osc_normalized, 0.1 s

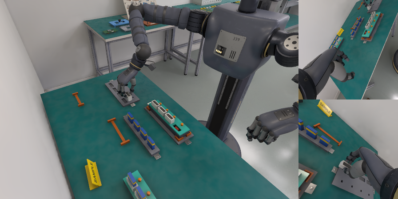R 515 -255 72, 0 0 -100, 99 -14 0, 14, tips 16 32 124, 23 61 126, 6 61 125, -10 40 59, -21 39 54. L 409 316 183, -1 1 -100, -74 67 2, 27, tips 15 -18 124, 15 -76 125, 7 -43 74, -10 -40 66, -21 -39 59. Base. Camera 919 356 646, -51 -57 -64, -75 66 1

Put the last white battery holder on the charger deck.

[-0.023, 0.160, 0.056, 0.000, -0.009, -0.001, 1.00, 0.000, 0.000, 0.000, 0.000, 0.000, 0.000, 0.000, 0.000, 0.000, 0.000, 0.000, 0.000, 0.000, 0.000, 0.000, 0.000, 0.000, 0.000, 0.000, 0.000, 0.000, 0.44, 0.000, 0.000, 0.000, 0.000, 0.000, 0.000, 0.000, 0.000, 0.000, 0.000, 0.000, 0.000, 0.000, 0.000, 0.000, 0.000, 0.000, 0.000]
